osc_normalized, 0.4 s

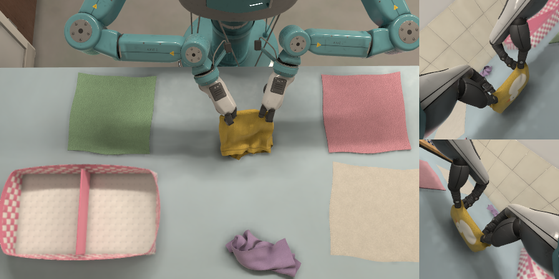R 501 -36 905, 19 15 -97, 87 43 24, 0, tips 16 38 125, 20 53 126, 6 52 126. L 491 64 905, 22 -10 -97, -94 23 -24, 1, tips 16 -37 125, 21 -54 126, 2 -52 125. Base. Camera 843 -85 2042, -23 0 -97, 0 100 0

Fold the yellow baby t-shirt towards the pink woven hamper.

[-0.063, -0.016, 0.212, -0.007, 0.076, -0.048, 1.00, 0.000, 0.000, 0.000, 0.000, 0.000, 0.000, 0.000, 0.000, 0.000, -0.048, -0.020, 0.214, -0.019, 0.090, -0.049, 1.00, 0.000, 0.000, 0.000, 0.000, 0.000, 0.000, 0.000, 0.000, 0.000, 0.000, 0.000, 0.000]
